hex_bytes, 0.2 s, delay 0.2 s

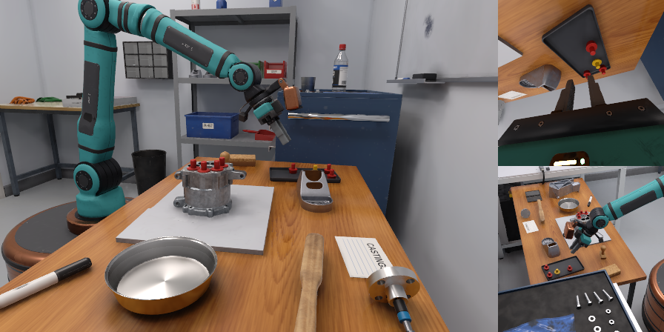R 113 168 914, 56 81 -19, 31 0 95, 25. Camera 287, 0 27 96, 100 -1 0

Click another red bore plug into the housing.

825821841800800800C52
